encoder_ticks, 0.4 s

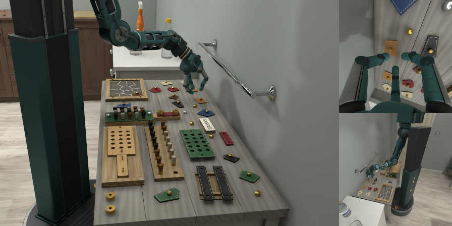R joints -68 12 73 -45 -51 -109, 320 396 61, 16 18 -97, -93 -29 -21, 33, tips 0 -25 152, 21 12 152, -21 12 152. Torso joints 762. Base. Camera 821 -853 576, -40 81 -43, 89 46 5
1278,2180,2881,1540,1467,807,33,0,-25,152,21,12,152,-21,12,152,762,0,0,2048

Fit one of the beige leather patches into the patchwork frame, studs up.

1311,2268,2716,1523,1522,848,33,0,-25,152,22,12,152,-21,13,152,762,0,0,2048
